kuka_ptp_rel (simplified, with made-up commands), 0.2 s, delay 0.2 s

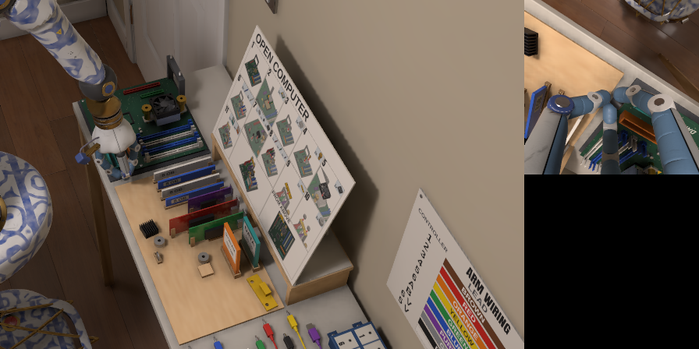R joints -37 25 -22 134 -4 20 -69, 395 53 43, 9 -17 -98, 1 99 -17, 8, tips 0 -10 144, 12 5 145, -12 4 145. Torso joints 522. Base. Camera 121 -1083 1516, 29 55 -78, 91 -40 6

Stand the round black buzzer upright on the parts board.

PTP_REL {A1 0.21, A2 -2.45, A3 -0.45, A4 -0.06, A5 -0.64, A6 2.30, A7 -0.48}
GRIP(0.0)
